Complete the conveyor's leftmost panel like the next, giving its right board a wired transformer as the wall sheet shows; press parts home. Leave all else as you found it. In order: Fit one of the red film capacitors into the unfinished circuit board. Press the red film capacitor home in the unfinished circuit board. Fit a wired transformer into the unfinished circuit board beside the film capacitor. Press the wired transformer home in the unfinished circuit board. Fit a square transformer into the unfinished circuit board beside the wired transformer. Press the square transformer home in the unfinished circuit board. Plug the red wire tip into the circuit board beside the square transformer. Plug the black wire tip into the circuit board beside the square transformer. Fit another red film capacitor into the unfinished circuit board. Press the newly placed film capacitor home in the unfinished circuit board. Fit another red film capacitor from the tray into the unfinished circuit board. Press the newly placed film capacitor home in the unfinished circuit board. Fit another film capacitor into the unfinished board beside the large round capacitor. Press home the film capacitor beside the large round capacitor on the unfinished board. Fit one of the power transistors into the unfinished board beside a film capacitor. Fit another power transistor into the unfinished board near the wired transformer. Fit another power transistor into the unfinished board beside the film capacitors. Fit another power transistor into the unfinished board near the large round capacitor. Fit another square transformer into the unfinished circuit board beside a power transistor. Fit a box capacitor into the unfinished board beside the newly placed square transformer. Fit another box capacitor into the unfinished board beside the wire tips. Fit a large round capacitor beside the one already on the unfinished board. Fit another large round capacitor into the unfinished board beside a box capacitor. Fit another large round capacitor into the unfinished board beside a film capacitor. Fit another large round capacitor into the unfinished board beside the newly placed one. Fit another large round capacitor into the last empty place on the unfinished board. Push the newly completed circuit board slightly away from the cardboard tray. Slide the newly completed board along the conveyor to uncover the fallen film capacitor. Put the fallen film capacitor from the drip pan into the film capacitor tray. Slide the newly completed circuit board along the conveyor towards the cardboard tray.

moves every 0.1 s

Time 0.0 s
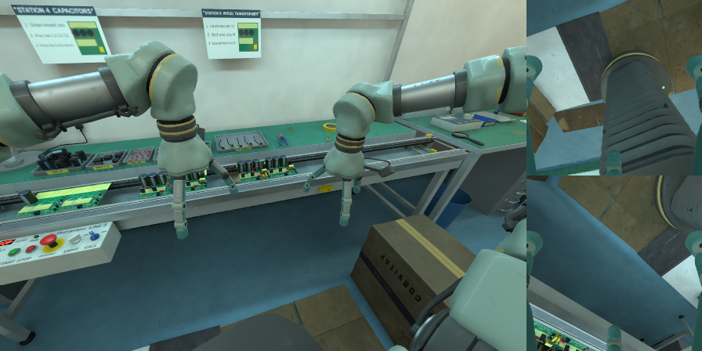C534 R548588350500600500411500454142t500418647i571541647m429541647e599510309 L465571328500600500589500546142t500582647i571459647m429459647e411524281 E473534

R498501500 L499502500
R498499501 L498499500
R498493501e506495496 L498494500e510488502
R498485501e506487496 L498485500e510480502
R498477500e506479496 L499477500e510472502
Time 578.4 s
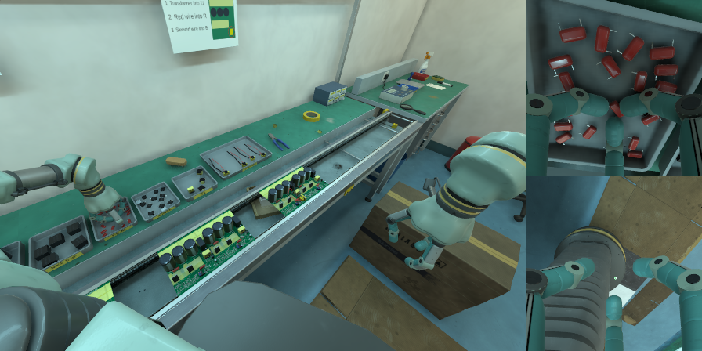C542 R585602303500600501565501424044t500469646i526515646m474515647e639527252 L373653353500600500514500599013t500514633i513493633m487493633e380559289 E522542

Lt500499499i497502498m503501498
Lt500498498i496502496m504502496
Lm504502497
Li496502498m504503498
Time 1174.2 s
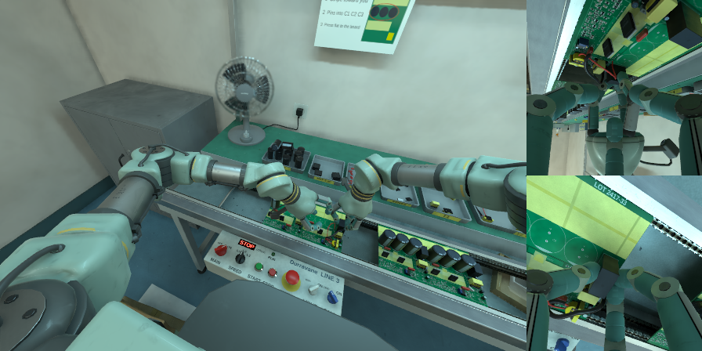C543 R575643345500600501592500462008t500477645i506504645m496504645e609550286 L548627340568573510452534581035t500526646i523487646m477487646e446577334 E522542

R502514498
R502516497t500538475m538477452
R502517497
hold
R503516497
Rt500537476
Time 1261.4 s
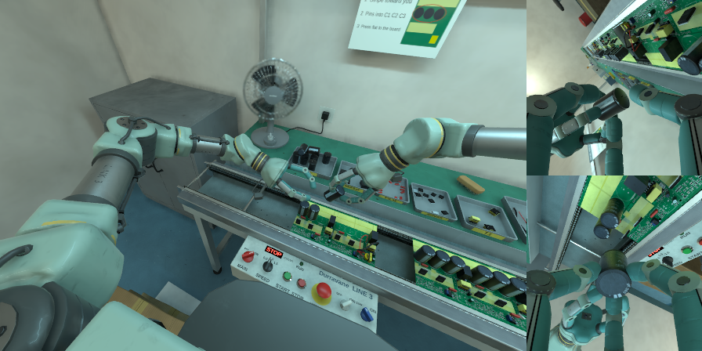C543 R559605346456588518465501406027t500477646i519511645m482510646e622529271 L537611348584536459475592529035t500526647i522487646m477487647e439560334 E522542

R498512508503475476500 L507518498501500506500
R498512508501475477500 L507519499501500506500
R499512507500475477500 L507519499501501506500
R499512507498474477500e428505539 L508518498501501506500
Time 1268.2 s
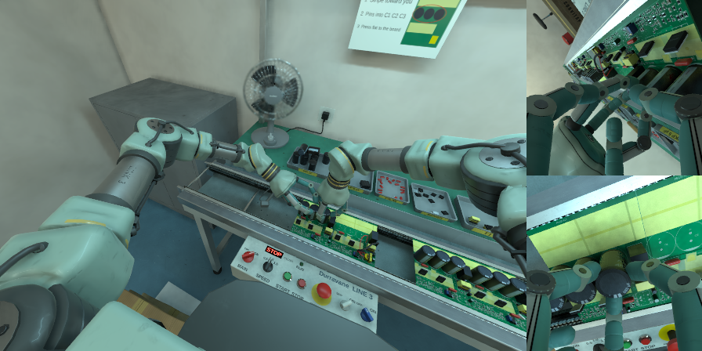C543 R558638351502600503528502404027t500477646i519510645m482510646e594545292 L541627349577550459461586531035t500526647i522487646m477487647e451562337 E522542

hold
R502501497
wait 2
R503501497
hold
R503501498
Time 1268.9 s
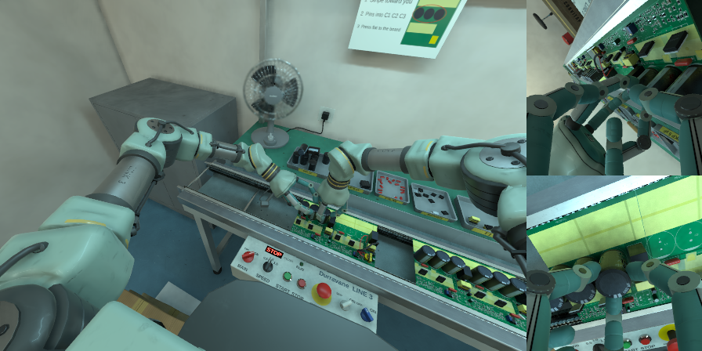C543 R558638351502600503528502404027t500477646i519510645m482510646e594545292 L541627349577550459461586531035t500526647i522487646m477487647e451562337 E522542

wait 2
R502502498
hold
R502502497
R502502497
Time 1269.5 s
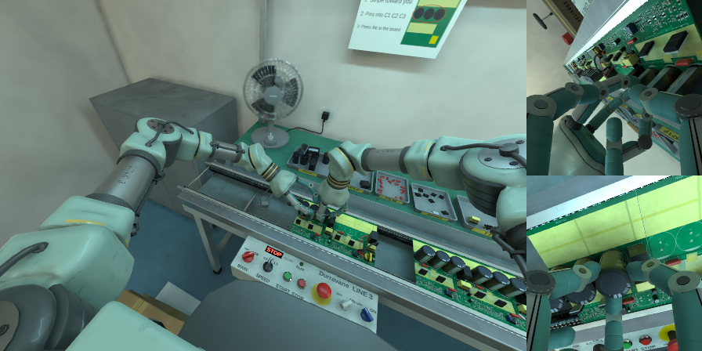C543 R558638351502600503528502404027t500477646i519510645m482510646e594546292 L541627349577550459461586531035t500526647i522487646m477487647e451562337 E522542

hold
hold
R502503498t500540471i461473462m539474463
R502505498t500541470i460473461m540474462
R503506497t500540471i460473460
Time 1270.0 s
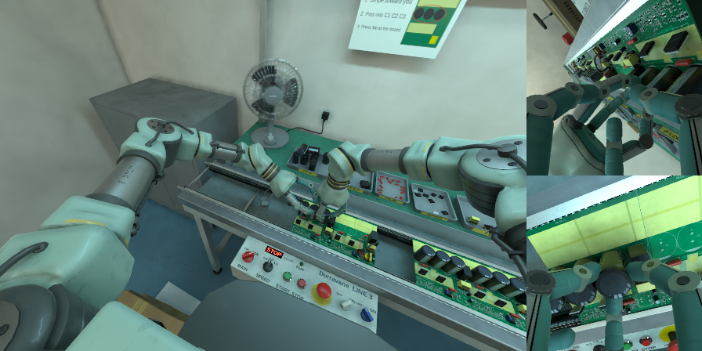C543 R558639351502600503528502404027t500478646i519511645m482510645e594546292 L541627349577550459461586531035t500526647i522487646m477487647e451562337 E522542

R503508497t500539472
R503509497
R503511497
R503513497
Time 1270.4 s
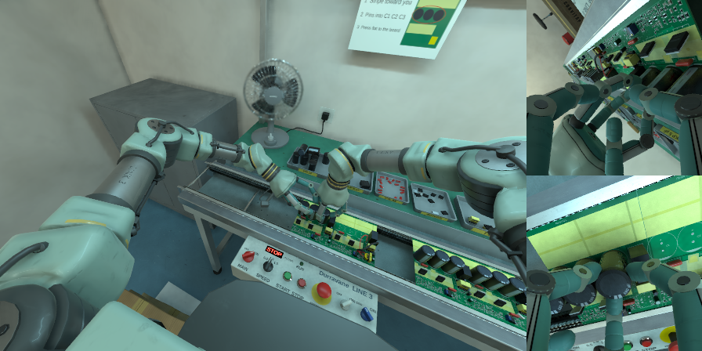C543 R558639352502600503527503404027t500478645i519511645m482510645e594547293 L541627349577550459461586532035t500526647i522487646m477487647e451562337 E522542

R503515497
R503516497t500538474i457476460m543475458
R502517496
hold
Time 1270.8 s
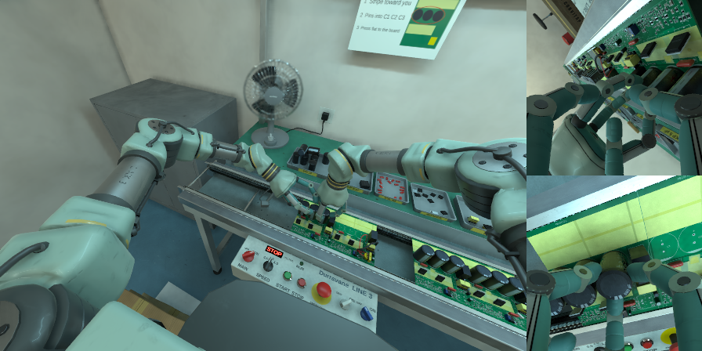C543 R558639353502600504527503404027t500478645i518512645m483511645e594547293 L542627349577550459461586532035t500526647i522487646m477487647e451562338 E522542

hold
R503511496
R503507496t500530482i465479473m535479472
R502506496t500511496i486492494m514492494
R502506496t500499500i500500501m500500501
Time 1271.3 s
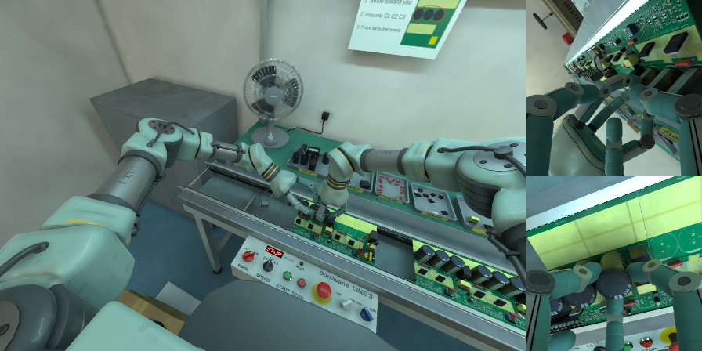C543 R558639352502600503528502404028t500478645i519512645m482511645e594547292 L542627349577550459461586531035t500526647i522487646m477487647e451562337 E522542

R502503496t500498500i501500500
R502500496
R502495496m501499499
R503489496
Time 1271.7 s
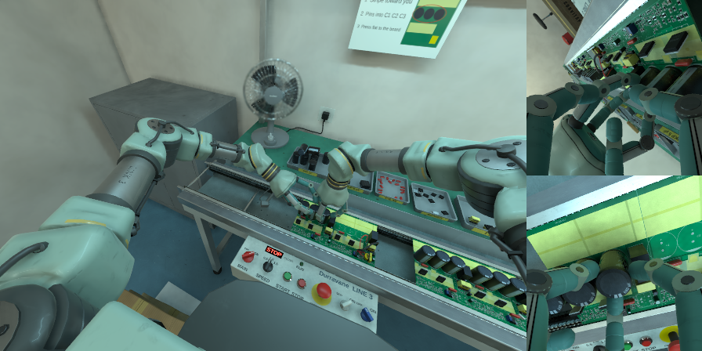C543 R558639351502600503528502404032t500475646i521513646m481512646e594546292 L541627349577550459461586531035t500526647i522487646m477487647e451562337 E522542

R503482497t500502499i498499499
R503480497t500503499i497499499
R502486497i499500500m499500500
Rt500500501i501501501m497501501
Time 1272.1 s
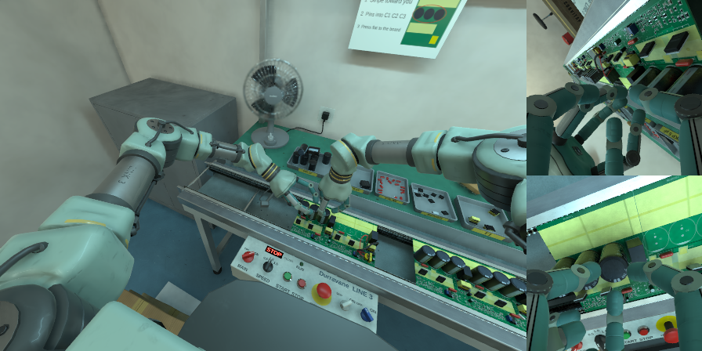C543 R558632351502600503528502404029t500477645i519512645m482511645e595541291 L541626349577550459461586531035t500526647i522487646m477487647e451562337 E522542

Rt500498501i503501501m496502501
Ri503501501
Rt500498501
R503499497t500496501i504502501m496502501 L500500497502501501500t500502500i502499500m498499500
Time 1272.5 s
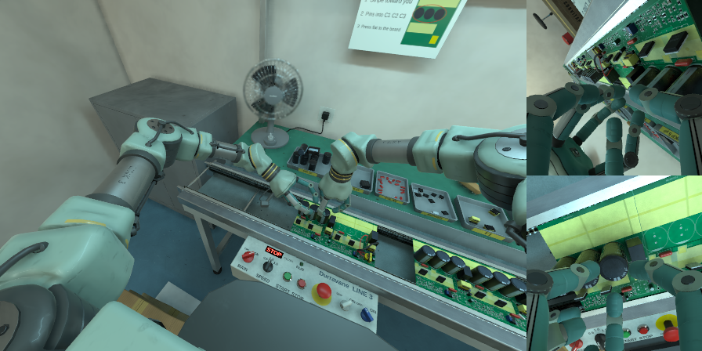C543 R558631351502600503528502404035t500475646i522513646m478513646e595541291 L541627349577550459461586531035t500526647i522487646m477487647e451562337 E522542

R504486495 L490495493510505503500
R506472492m497501500 L478489489520510505500t500502500
R511467482 L471484486525514507500
R516473471500499500500t500499500 L469483484526516508500e465460491
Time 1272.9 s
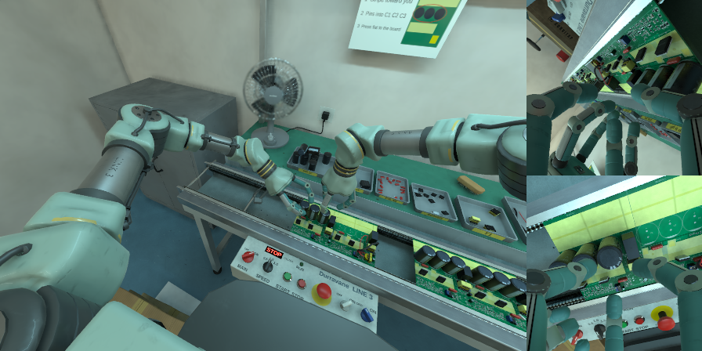C543 R559623349502600503528502404041t500472647i525515647m475514647e598534288 L534624346570561463461576552039t500528647i524486646m476486647e445552336 E522542

R522480464 L470484484525518509500e467463489
R524484462 L470485485525519509500e465470487
R523484463499500500500 L471485486524520510500e463478486
R522484463 L470485486522520510500e460485485
